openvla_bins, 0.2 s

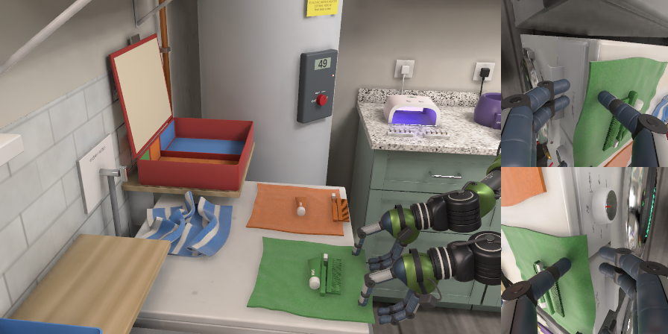R 272 211 1032, -59 70 41, 80 58 15, 34, tips 0 -25 145, 12 26 146, -12 26 147. L 250 281 881, -59 70 41, -80 -58 -15, 35, tips 0 26 145, 12 -26 147, -12 -26 147. Base. Camera 628, 1 -91 -42

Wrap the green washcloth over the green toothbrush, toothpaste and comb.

127 127 128 130 127 130 55 128 131 127 128 126 128 128 126 127 127 128 128 129 127 130 54 128 126 128 128 130 128 128 131 128 128 128 128
